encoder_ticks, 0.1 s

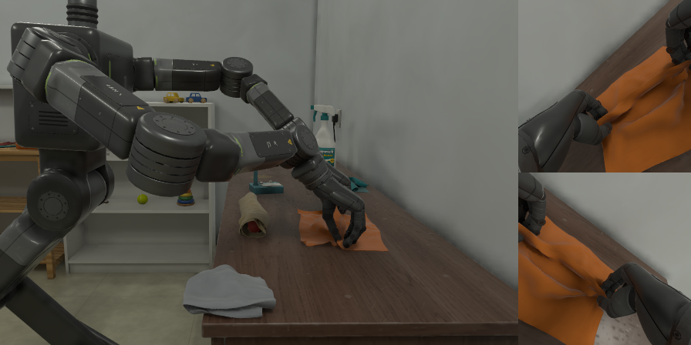R joints 63 37 -72 91 36 -65 60, 579 -165 815, 1 5 -100, 100 -3 1, 0, tips 16 40 123, 20 56 125, 4 54 124, -13 51 122, -28 53 109. L joints 95 14 -122 76 58 -39 78, 603 26 815, 0 -5 -100, -98 19 -1, 0, tips 16 -41 123, 21 -56 125, 4 -55 124, -12 -52 121, -28 -54 109. Torso joints 279. Base. Camera 374 -993 1108, 4 98 -18, 100 -3 1
2761,2472,1223,3083,2455,1310,2736,0,16,40,123,20,56,125,4,54,124,-13,51,122,-28,53,109,3128,2207,656,2914,2705,1605,2937,0,16,-41,123,21,-56,125,4,-55,124,-12,-52,121,-28,-54,109,279,0,0,2048

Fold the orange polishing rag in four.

2774,2481,1232,3096,2479,1298,2721,0,17,55,117,20,46,122,4,50,123,-13,51,122,-28,53,109,3147,2215,663,2936,2719,1587,2934,0,17,-55,117,20,-48,122,5,-52,124,-12,-52,121,-28,-55,109,279,0,0,2048
